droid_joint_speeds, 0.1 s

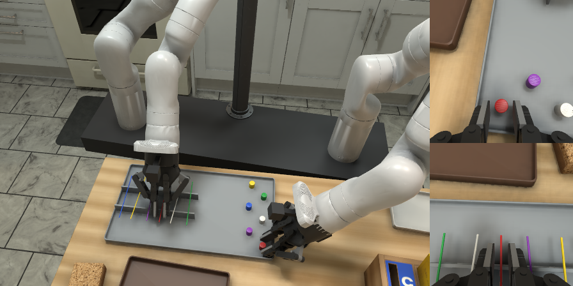R joints -88 -45 -111 140 -127 25 87, 412 -117 848, 60 7 -80, 11 -99 0, 14. L joints -16 37 -24 124 -61 25 134, 445 140 832, 11 -59 -80, -98 -18 0, 24. Camera 825 90 1554, -66 -13 -74, -20 98 0

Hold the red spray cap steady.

[0.00, 0.00, 0.00, 0.00, 0.00, 0.00, 0.00, 1.00, 0.00, 0.00, 0.00, 0.00, 0.00, 0.00, 0.00, 1.00]
